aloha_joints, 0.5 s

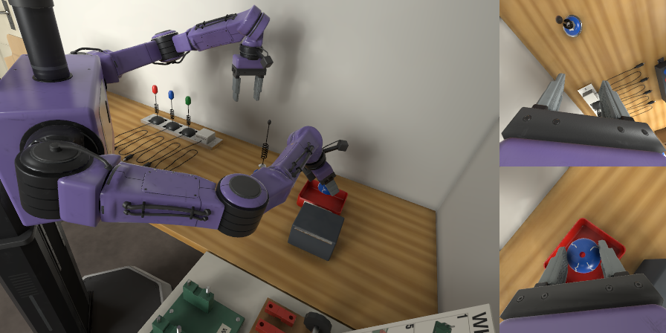R joints 79 21 95 65 31 73 33, 735 -119 85, 61 -2 -79, -4 -100 0, 53. L joints 99 32 106 85 -27 -144 -159, 530 137 283, 0 0 -100, -100 2 0, 60. Torso joints 667. Base. Camera 194 -675 627, 35 74 -57, 93 -35 11
[1.724, 0.556, 1.843, 1.477, -0.472, -2.509, -2.779, 0.63, 1.385, 0.368, 1.660, 1.130, 0.536, 1.277, 0.581, 0.57, 0.667, 0.000, 0.000, 0.000]

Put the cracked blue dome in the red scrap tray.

[1.724, 0.555, 1.843, 1.476, -0.473, -2.510, -2.780, 0.63, 1.335, 0.339, 1.650, 1.083, 0.516, 1.220, 0.621, 0.46, 0.667, 0.000, 0.000, 0.000]
